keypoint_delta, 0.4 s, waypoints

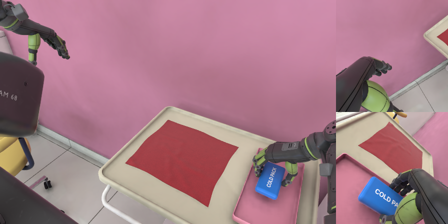R 307 551 446, 0 100 0, -86 0 51, 55, tips 15 12 125, 21 83 125, 4 83 125, -13 83 122, -28 79 109. L -355 302 674, 0 100 0, -52 0 -85, 96, tips 15 12 123, 21 -106 124, 4 -106 125, -13 -107 122, -28 -104 102. Base. Camera 1381, 1 58 81, 100 -1 0

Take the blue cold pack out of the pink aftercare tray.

R423487545490499509515500492t500513498i500492500m500497500r500499500l500500500 L500500501 B500499500
